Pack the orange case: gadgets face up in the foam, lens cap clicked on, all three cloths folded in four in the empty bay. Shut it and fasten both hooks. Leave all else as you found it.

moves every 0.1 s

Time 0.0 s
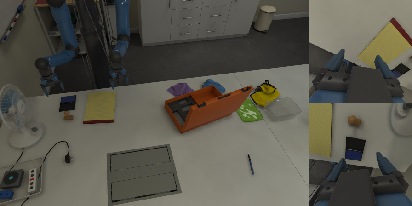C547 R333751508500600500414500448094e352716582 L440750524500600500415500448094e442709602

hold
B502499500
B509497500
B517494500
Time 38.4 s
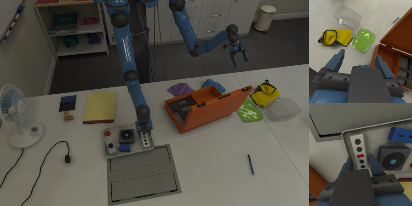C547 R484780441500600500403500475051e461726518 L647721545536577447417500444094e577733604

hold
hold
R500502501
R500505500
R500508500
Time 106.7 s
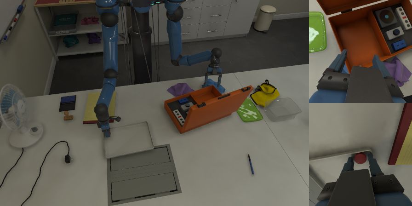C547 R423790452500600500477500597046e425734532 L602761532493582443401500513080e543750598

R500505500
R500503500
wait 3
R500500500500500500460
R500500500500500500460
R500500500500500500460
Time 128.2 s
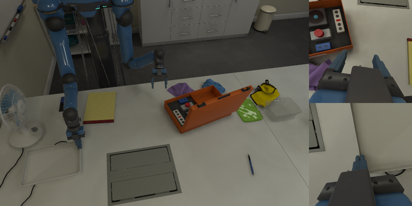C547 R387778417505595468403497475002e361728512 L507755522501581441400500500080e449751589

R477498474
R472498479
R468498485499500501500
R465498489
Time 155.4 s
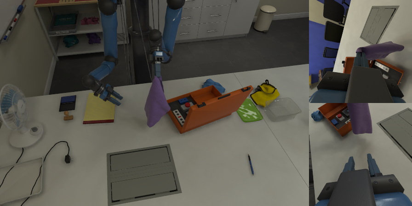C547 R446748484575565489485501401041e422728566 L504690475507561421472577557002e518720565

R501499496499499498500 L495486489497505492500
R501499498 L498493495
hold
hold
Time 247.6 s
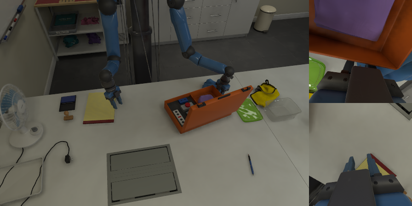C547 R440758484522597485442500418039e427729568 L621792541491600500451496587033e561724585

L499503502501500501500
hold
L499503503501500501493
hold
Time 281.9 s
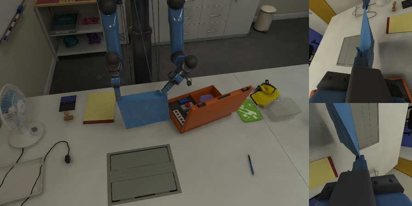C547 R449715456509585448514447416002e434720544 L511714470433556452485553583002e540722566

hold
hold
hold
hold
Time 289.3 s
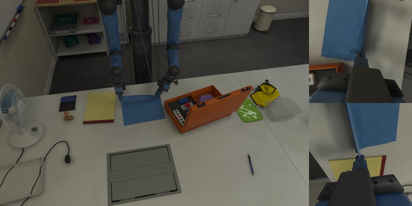C547 R440769509500600498518498402002e427730588 L503774523452587490482501598002e534730609

R504503481505499501500 L505501484505499498500
R504504481505499501500 L505502484505499498500
R504504481505499501500 L504502484504499498500
R504504481505499501500 L504502484504499498500
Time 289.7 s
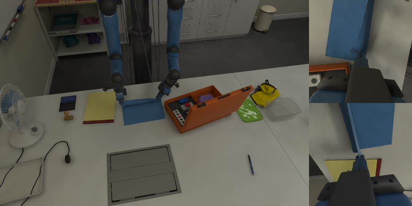C547 R442771500499600506519507402002e429730575 L505775515455589496480495598002e533730599

R504504482505499501500 L504502485504499498500
R504506483505499501500 L504503486504499498500
R504508483504499501500 L504504486504500498500
R504509484504499500500 L504505486504500498500
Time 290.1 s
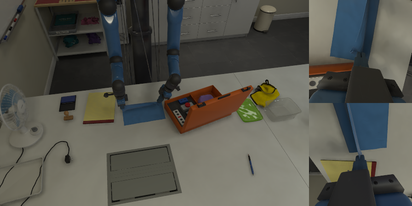C547 R444774493498599514521514403002e431728564 L507777509457590501479489597002e533729589

R503510484505499500500 L504506487504500498500
R503510484505499501500 L503506488503500498500
R504510484504500501500 L503506488503499498500
R504510484504500501500 L503506487503499498500
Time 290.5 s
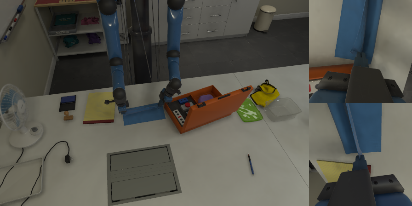C547 R446779486497598521521521405002e433724553 L508780503459591505478485596002e533728581

R503511485504499501500 L503507488503500497500
R503513486503499501500 L503508490502500497500
R502514488503500501500 L503509491501500498500
R502515488504500501500 L503510492501501497500
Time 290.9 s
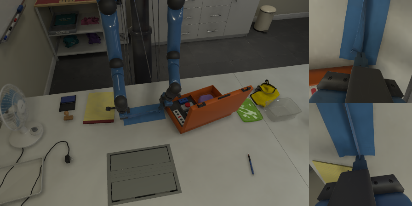C547 R447784480495596526522527406002e435720543 L509783499462592508478483596002e533726574

R502515488503500500500 L502510493501501497500
R502512491502500500500 L501508494500500498500
R501508494502500501500 L502506496500500498500
R500504497 L501503498
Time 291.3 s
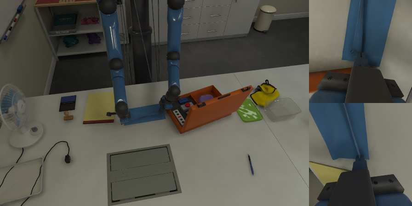C547 R448790476495595531521531408002e437714534 L510787496465593509478483596002e532724571

R500501499500500500500
hold
hold
R499499500500500500510 L501499500500500500510
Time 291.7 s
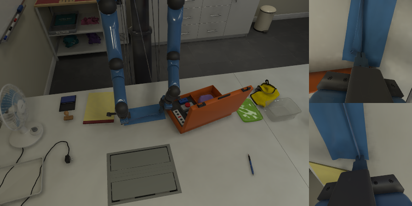C547 R448790476495595531521531407002e437714533 L510787496465593509478483596002e532724570

R499499500500500500507 L501500500500500500507
hold
hold
hold
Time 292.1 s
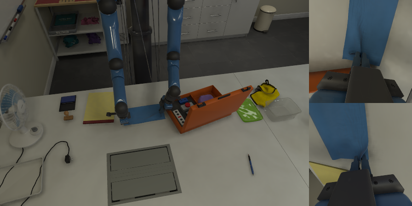C547 R448790476495595531521531407008e437714534 L510787496465593509478483596007e533724570

hold
R501500500500500500509 L500499500500500500508
hold
hold
hold
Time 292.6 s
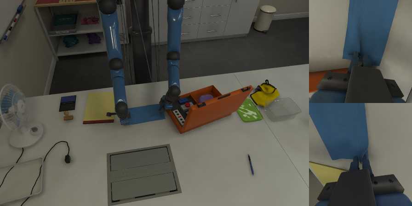C547 R448790476495595531521531407017e437714534 L510787496465593509478483596015e533724570

R500500501500500500508 L499500500500500500508
hold
R500499500500500500505 L500499500500500500504
R500495499498501500500 L501495499
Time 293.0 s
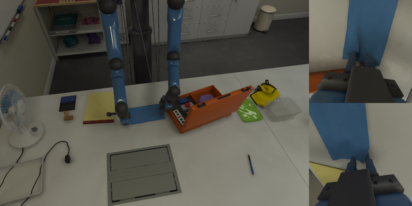C547 R448790476495595531521531407030e437714534 L510787496466593509478483596027e532724570

R500491497496502500500 L501490497498500499503
R501486497493503500500 L501483495497500497500
R501481496491504499503 L501478495496500496500
R501484499492508500500 L502479496496499497500
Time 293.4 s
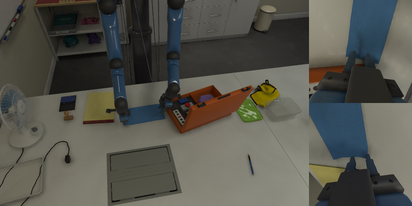C547 R448784474497598521517521404033e436718540 L510780494469595504477488597030e532724571

R500490501495511501500 L502484499497498498500
R500494502497514501500 L503488500497497498500
R500496502498516501500 L504491501497497497503
R500498503498516501500 L504491502497497497500
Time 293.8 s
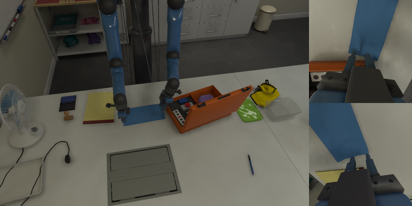C547 R449781475499599515497515401033e435720544 L512774493473596499473494596030e532725574

R500498504499516501503 L504490503497497498500
R500497503499516501500 L504491503498497498500
R500497503498516501500 L504491502498497498500
R500497503498516501500 L504491501497496498500
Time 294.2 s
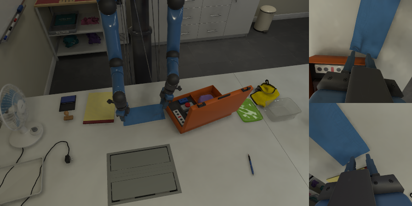C547 R449780476501599513475513404033e434722547 L513771494476597494469498595033e532726577

R500497503499516501500 L504491502497496498500
R500497503499516501500 L504490502498497497500
R499497504498516501500 L504490502498497497503
R499497504498516502500 L504491502497497498500
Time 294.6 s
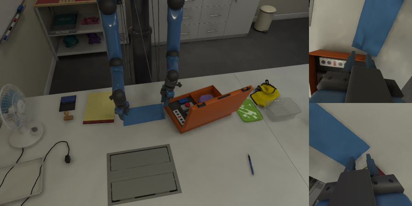C547 R448779478502599510449510415036e433723550 L515766495480597488463504593033e532727580

R500497503499515502500 L504491502497497498500
R500497503499515501500 L505491502497497498500
R500497503498516501503 L504490502497497498500
R500497503498516501500 L504490502498496498500
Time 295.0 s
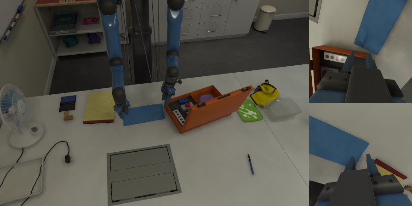C547 R448778479502600507429507429036e433724553 L517762496484597483459509591036e532728582

R500497503498516501500 L504491502498496497500
R499497503499516501500 L504491502498497497500
R499497503499516501500 L504490502497497498503
R499497503498516501500 L504490502497497498500
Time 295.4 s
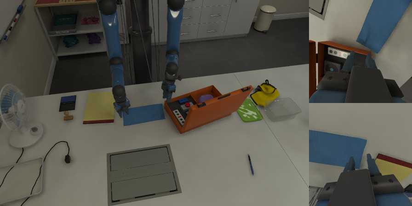C547 R448776480502600504414504449039e433725556 L519757497489597479455514588036e532728584

R500497503498516501500 L504491502497497498504
R500497504498516501500 L504491502498496497500
R499497504499515501500 L504491502498496497500
R499498502499512501500 L503492501498498498500
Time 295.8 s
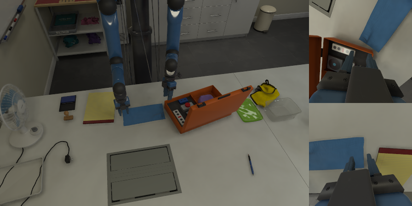C547 R448775482501600501405501469039e432726559 L521754498493597475451519585040e532729586

R499499501499509501500 L502495501498499499500
R500499501 L502497501
R500499501500501500500 L501499501500499500500
hold
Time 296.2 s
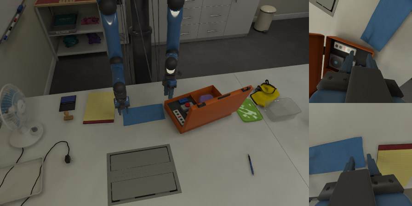C547 R448775482500600500402500480039e432727560 L522752498495596473449521584040e532729587

R500500500
R500501500
R500505501500500499500
R501510502500500498500
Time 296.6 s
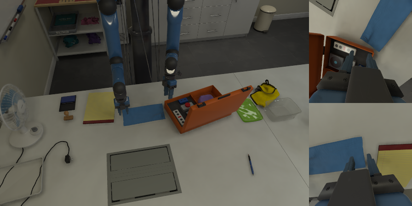C547 R448776482501600500402501480039e432727560 L522752498495596473449521584040e532729586

R500516503501500497500
R500521504501500496500
R500522504501500495500
R500521504501500496500
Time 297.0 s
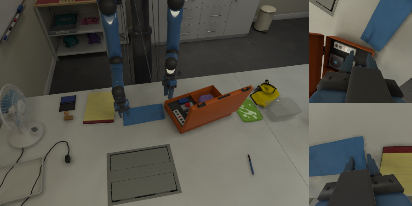C547 R448784484507600502402507480039e431727561 L522752498495596473449521584040e532729586

R500518503500500497500
R500516502500500498500
R500512501
R500508500500500499500
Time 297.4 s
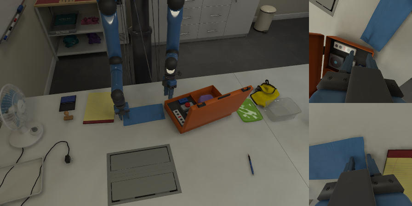C547 R448791485510599502403510480039e431727562 L522752498495596473449521584040e532729586

R500506500
R500505500
hold
hold
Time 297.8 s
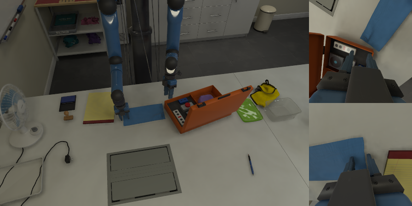C547 R448792485510599502403510480039e431727562 L522752499495596473449521583040e532729587

hold
R500505501500500499495
hold
hold
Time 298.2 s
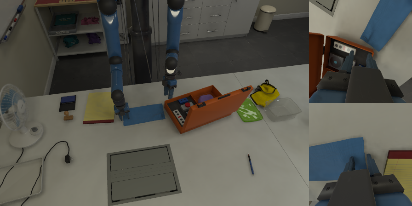C547 R448792485510599502403510480039e431727562 L522752498495596473449521584040e532729587

hold
R501505501
L500500499
R501505501501500499494
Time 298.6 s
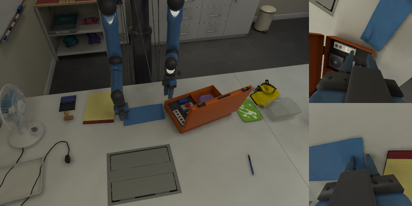C547 R447792484510600502403510480034e430727562 L522752498495596473449521584040e532729586

hold
hold
hold
R503505501500500499494
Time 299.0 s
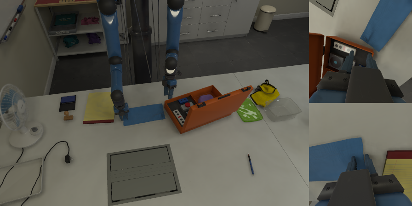C547 R447792484509600502402509480023e430727562 L521752498495596473449521584040e532729586

hold
hold
hold
R504504501501499498493
hold
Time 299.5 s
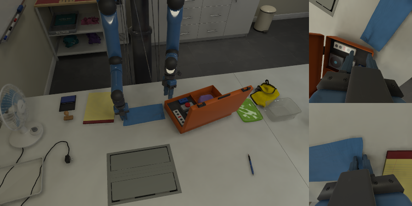C547 R447793484509600502403509480017e430727562 L521752498495596473449521584040e532729586

R503504501
hold
R503504501500500499493
hold
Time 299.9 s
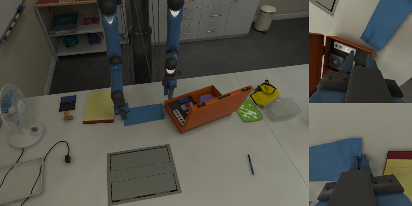C547 R447793484510600502403510480012e431727562 L522752498495596473449521583040e532729586

hold
hold
R500504501501500500495
hold
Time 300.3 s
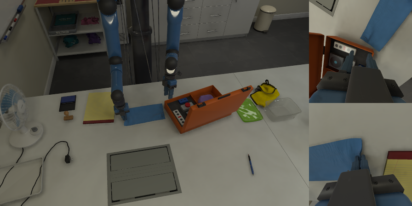C547 R448792484510599502403510480008e431727562 L522752498495596473449521583040e532729586

hold
hold
hold
hold
R500505502500500500500
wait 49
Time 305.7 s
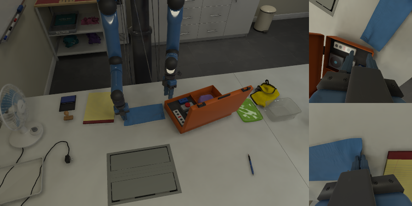C547 R448792484511599502403511480008e430727562 L522752498495596473449521584040e532729586

R500504502 L504500500500498500500
R499503502 L510500501500495501500
R499501501 L515500501500491501500
R498498501 L519500502499488501500
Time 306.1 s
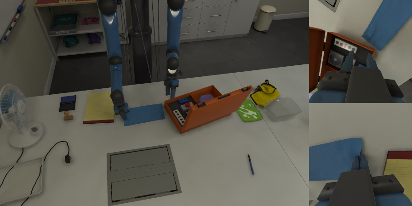C547 R447792484511599502403511480007e430727562 L526752499496596472443521579040e532729587

R498496500 L521499503499488502500
R497495500 L521499503499487502500
R497494500500500501495 L519500502500486502500
R496494499 L518501502500486502500
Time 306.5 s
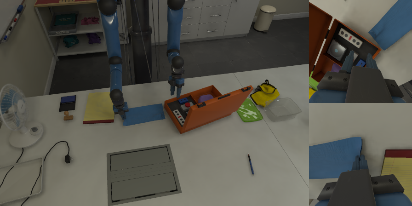C547 R446790484510599502403511480004e430727562 L534752500499596471429520568040e534729589

R496493499 L518501502499486502500
R495492499500500501500 L518501502499485503500
R495493499 L518500502499485503500
R495493499500500501500 L518500503499485502500
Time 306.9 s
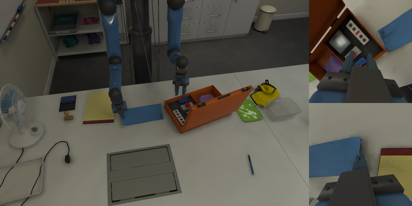C547 R444787484509600502402509480002e430727562 L543752501502595470413517547040e535730591

R495492499 L518501503499485502500
R495492499499500501500 L517501502500485503500
R496494499 L514501502500488502500
R498496500 L510500501500492501500
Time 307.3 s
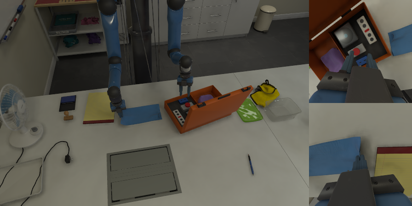C547 R442784483508600501402508480002e430727562 L550752502505595470405514528040e535730591

R499498500 L505500501500496501500
hold
hold
hold
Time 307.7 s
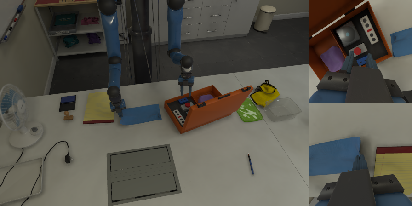C547 R442783483507600501402508480002e430727562 L551752502505595470404513524040e536730591

R503496501500500501500
R506491501
R510486502
R513482503
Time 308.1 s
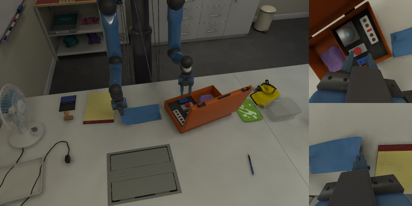C547 R445778484506600501402506480002e430727562 L551752502505595470404513524040e536730591

R514481503500499501500
R515482503
R517485503500500501500
R519488504500501502500
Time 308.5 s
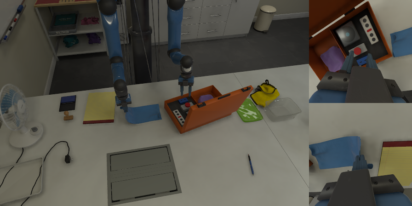C547 R452771485504600501402504480002e432727561 L551752502505595470404513524040e536730591

R521490504500500502500
R521490504500500502500
R521491504
R521493505499500502500 L501500500500499500500
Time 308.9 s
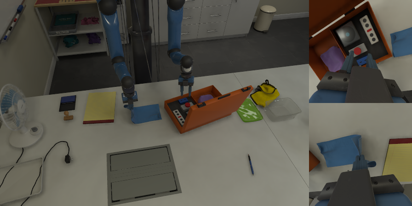C547 R462767487501600501402501480002e435727560 L551753502505595470404513524040e536730591

R521495505499500503500 L502500500499498500500
R522498505 L503500500499496501500
R522501505500500502500 L503500500500495502500
R522502505499499503500 L504499500500495502500
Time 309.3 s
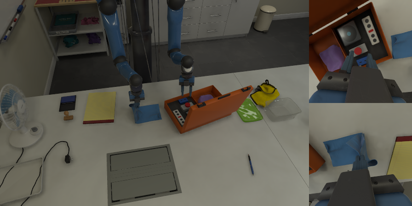C547 R471767489497600500402497480002e439726560 L553753502505595470402511518040e536730591

R523503506499499503500 L505500500500495501500
R522503506499500503500 L504500501500495501500
R522503506499500503500 L504500501499495502500
R522503505500500503500 L504500500499494502500
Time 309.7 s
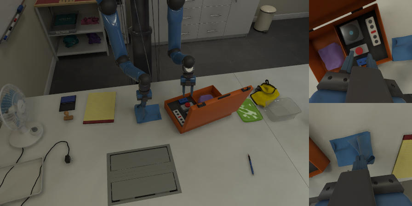C547 R480768492492600498402492479002e443725559 L554753502505595469401509511040e536730591

R521505505500500504500 L504500500500494502500
R521507505499500503500 L504500501500495502500
R521509504499500503500 L505500501500495501500
R520510504499500503500 L505500501500495501500
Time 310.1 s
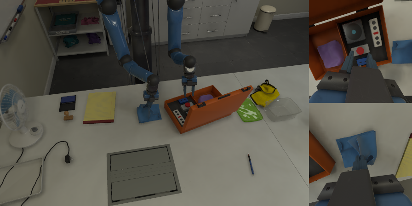C547 R491772494486599497403486480002e449723558 L557753502506595470400506502040e536730591

R520510504499500503500 L504500501500495502500
R520510504499500503500 L503500501499494502500
R520510504500500503500 L504500501499494502500
R520511504500500503500 L505500501500495502500
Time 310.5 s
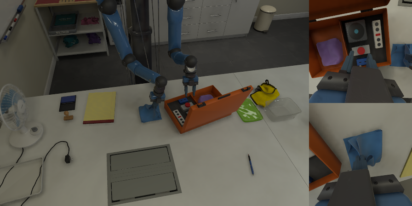C547 R499776495482598497404482480002e455721556 L558753503505595469400503494040e537730591

R518513504500500501500 L505500501500494502500
R516516503500500499500 L504500501500494502500
R513518502500500497500 L503500501500494501500
R509519502500500496500 L503500500500495501500
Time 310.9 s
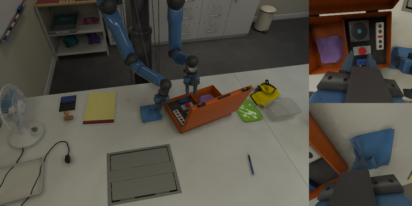C547 R507784497483599497404483480002e459719554 L560753503506595470401501484040e537729591

R505517502500500496500
R501512501501500497500
R500506500
R500502500
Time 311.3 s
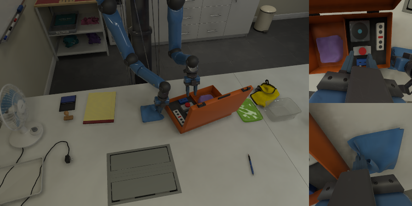C547 R508789497487599498403487480002e459719554 L561753503505595470401500483040e537729591

hold
hold
R499500500500500500510
R499500500500500500506
hold
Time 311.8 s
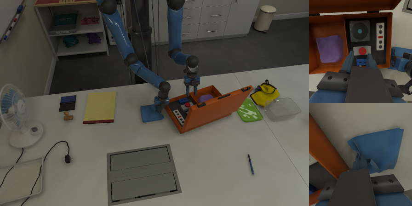C547 R507789497487599498403487480002e459719554 L561753503505595470401500483040e537729591

R500501500
hold
hold
R500499500499500500507
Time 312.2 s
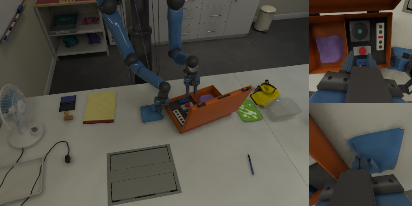C547 R507789497487599498403486480007e459719554 L561753503505595470401500483040e537729591

hold
hold
hold
hold
hold
